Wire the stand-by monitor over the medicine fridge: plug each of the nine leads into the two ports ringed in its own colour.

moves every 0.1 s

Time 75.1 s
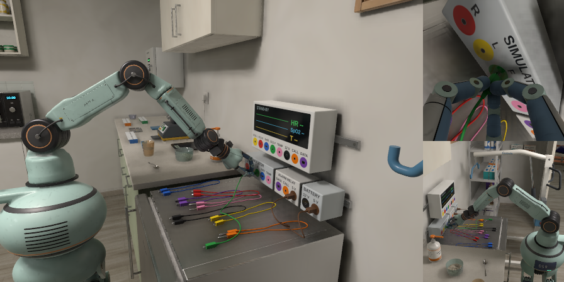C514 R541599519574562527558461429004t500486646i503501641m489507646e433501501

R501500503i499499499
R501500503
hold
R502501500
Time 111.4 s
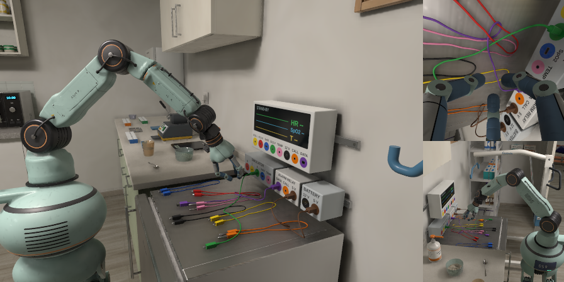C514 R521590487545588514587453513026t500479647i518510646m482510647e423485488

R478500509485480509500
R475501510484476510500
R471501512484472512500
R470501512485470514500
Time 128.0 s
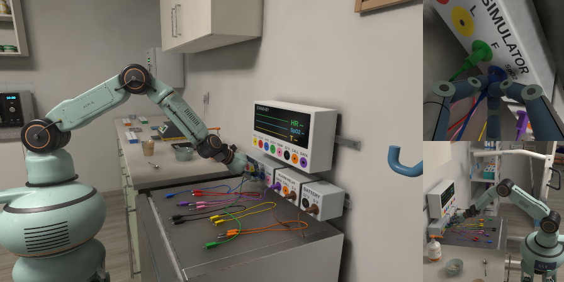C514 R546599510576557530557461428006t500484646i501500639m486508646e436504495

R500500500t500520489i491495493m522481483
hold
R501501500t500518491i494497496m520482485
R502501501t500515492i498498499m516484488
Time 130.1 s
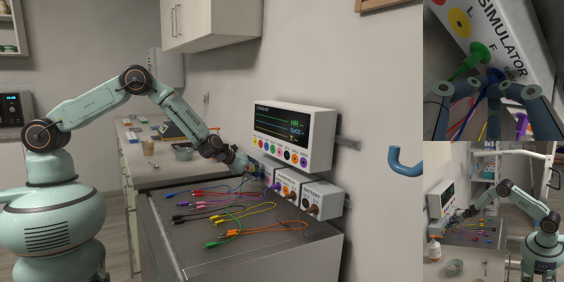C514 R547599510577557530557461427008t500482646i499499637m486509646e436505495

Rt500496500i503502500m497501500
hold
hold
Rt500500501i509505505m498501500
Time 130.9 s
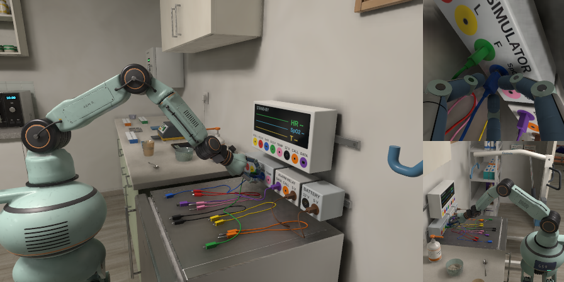C514 R545600510577556530557460428023t500479647i514508644m482511646e436503494

Ri504502502m499500500
R500501500
Rt500505500i498499501m504498500
R500500500i497498500m504498500
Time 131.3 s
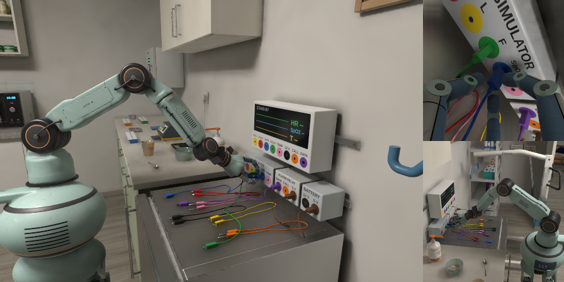C514 R543601509578555531557459429028t500478647i519511646m481511646e436503494

Rt500505500i496498500
Rt500505500i496498500m504498500
Rt500505500i496498500m504498500
Rt500505500i496498500m504498500
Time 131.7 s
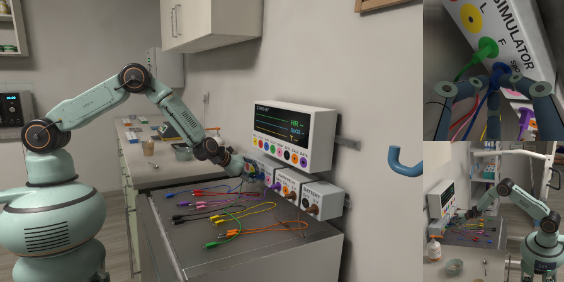C514 R543600509578555531557459429016t500485647i514508647m486508647e436503494

Rt500503500i496498500m504497500
Rt500500499i496498500m500499500
Rt500504498i497498498m503497498
Rt500507497i495497497m507496496
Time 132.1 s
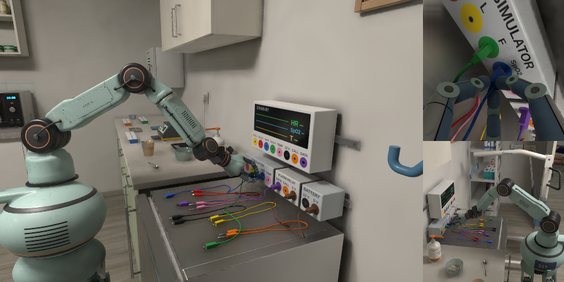C514 R543600509578555531557459429011t500486647i510506646m487507647e436503494

hold
R502499501
R503499502m507496496
R503499502t500505498i496497497m508495496
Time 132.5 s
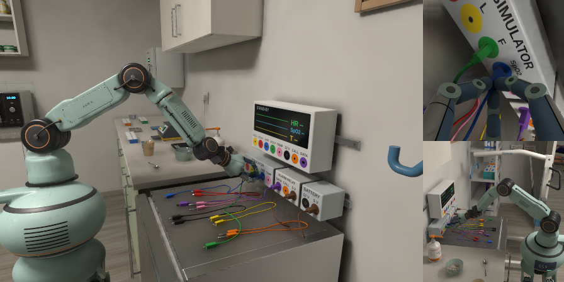C514 R543600509577555531557459429007t500489646i509505645m488507646e436503494

Rt500506497i495497496m509495495
Rt500507497i494496496m510494495
Rt500508496i493496496m511494494
Ri492496496m512493493
Rt500509495i491495495m513493492
Rt500510495i490495495m514492492
R502501502i489494494m515492491
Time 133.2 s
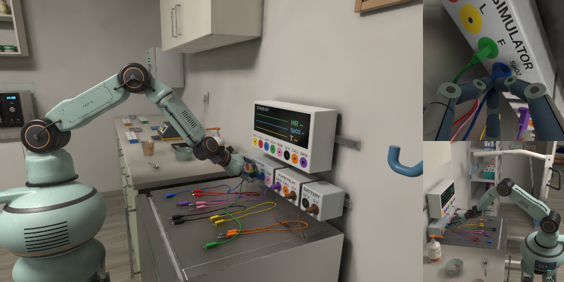C514 R543600509577555531557459429006t500490645i508504644m488506646e435503494

Rt500511494i488494493m516491490
R503502503t500512494i487493492m518491490
R505502504t500513493i487493491m519490489
R507502504i486492491m520490488
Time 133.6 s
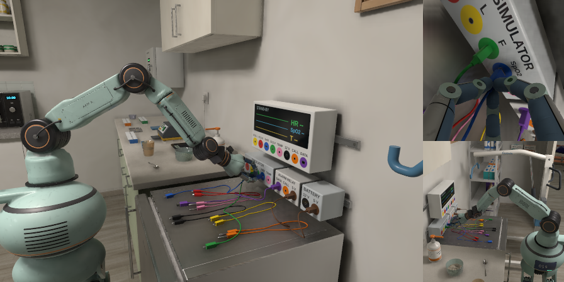C514 R543600509578555531557459429006t500490646i508504644m487506646e436503494

R509502504t500515492i485492490m521489487
R510502505t500516491i484491489m522489486
R511503506
Rt500517490i482491488m524488484
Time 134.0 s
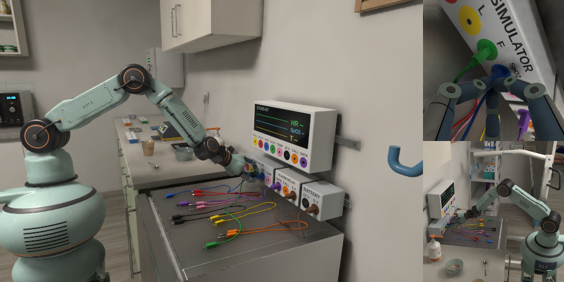C514 R545601510577555531557459429006t500489646i507503643m487505646e436504495

Rt500518489i482490487m525488483
R508502504t500519489i481490486m526487482
Rt500520488i480489485m526487481
Ri479489484m527486480
Rt500521487i478488484m528486479
R507502504t500522486i477488483m529485478
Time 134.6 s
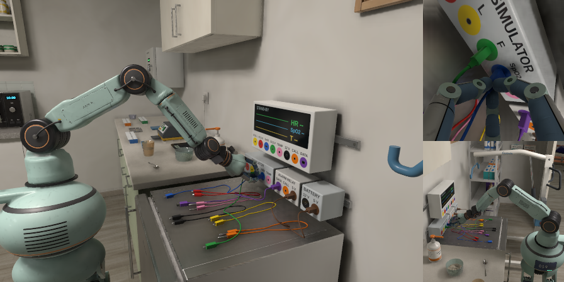C514 R545601510577555531557459429006t500490646i507503643m487506646e436504494

R504501502i477487482m530485477
R500501500500500500500
R500501500t500515490i484491488m522489484
Rt500500497i499500498m506498495
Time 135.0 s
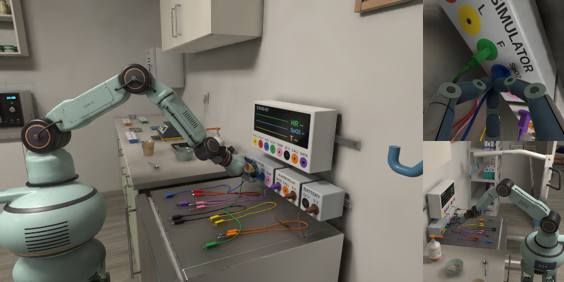C514 R544600510577555531557459429006t500490645i507504644m488506646e436504494

Rt500489501i511507503m494505500
Rt500486502i513508504m492506501
Rt500485503i515509504m491507502
R499500500t500494501i507504502m494504501
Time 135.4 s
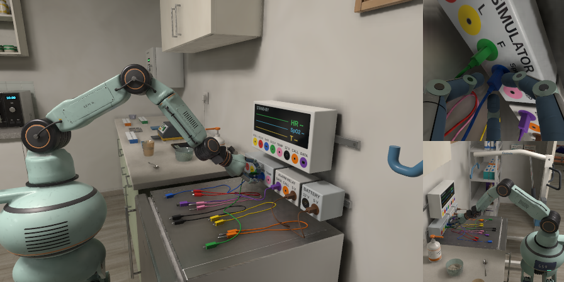C514 R545601510577555531557459429031t500476647i520511647m481512647e436504494

Rt500499500i502501500m498501500
R499499500t500502500
R497492499m501499500
R492484497499499501500i499500500
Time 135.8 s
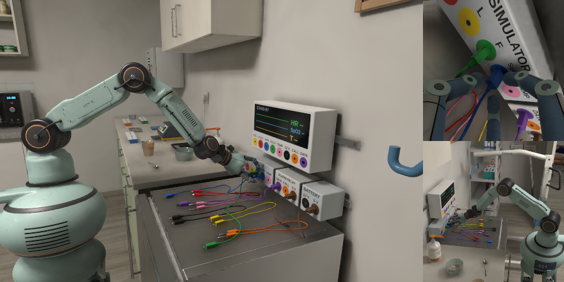C514 R543598509577556531558459429031t500477647i521512647m480512647e435503494

R482480492495498503500t500507497i491495496m509495496
R473480488491496505500t500501500i499499500m501499500
R474486488486491506500t500508497i490494496m510494496
R479492490481487506500t500498501i501501501m498501501
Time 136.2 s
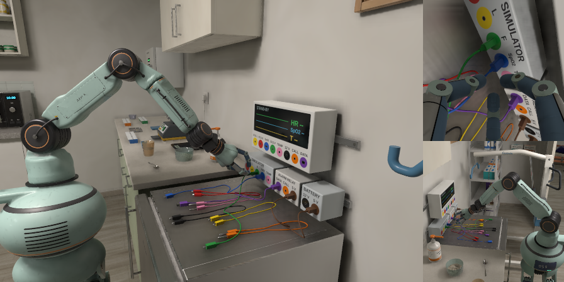C514 R533591505570565528567453443018t500482645i515508645m486508645e428491493

R485496490481486506500i502501501m498501501
R488498491483486505500
R489499492483485505500
R490499493483485506500i501501501
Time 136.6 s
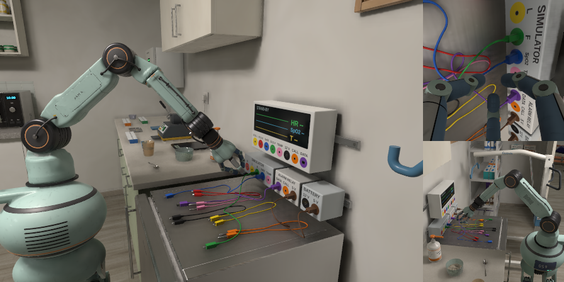C514 R527590501559577524580447473025t500479646i518510646m482510646e424487492

R490499492483483506500
R489500491483481506500
R490500491484482507500
R491501492486483507500
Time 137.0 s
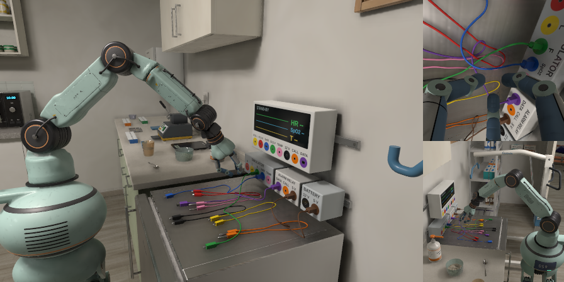C514 R523590498548586519587451504026t500479646i518511647m482510646e423486492

R491501492486480507500
R489501491484476508500
R488501489483473510500
R487501489484471512500
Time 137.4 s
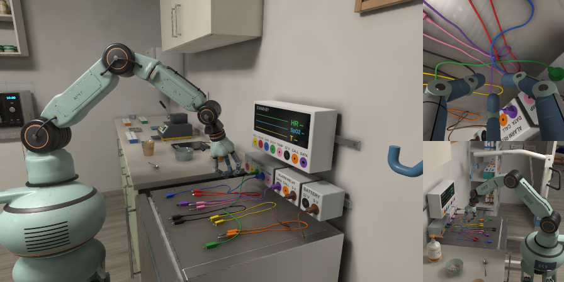C514 R518591494531594512583467544026t500479646i518511647m482510646e425488491

R487501489486469513500
R487502489488468513500
R487503488489468514500
R487503489491469515500
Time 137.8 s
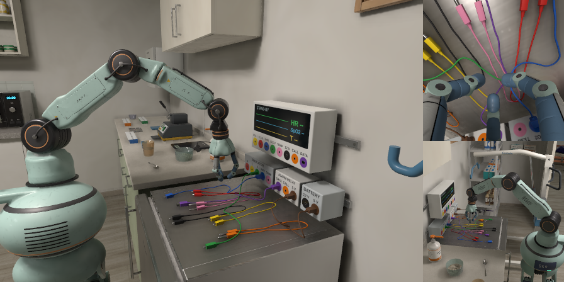C514 R511592488505600502551496586026t500479646i518511647m482510646e429492491

R486503489493469516500
R487504489495469517500
R488504490497471517500
R489504491499475515500
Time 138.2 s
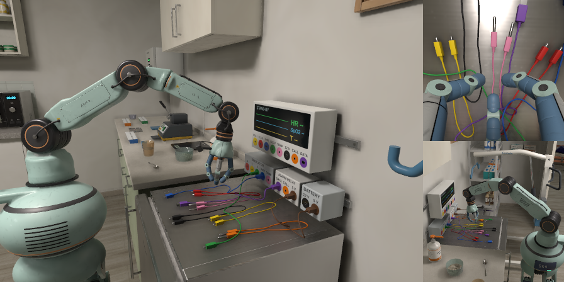C514 R505593483484598494512508599026t500479646i518511647m482510646e435501490

R490504492500478513500
R491504493501479513500
R490506492502477516500
R488508490504474519500
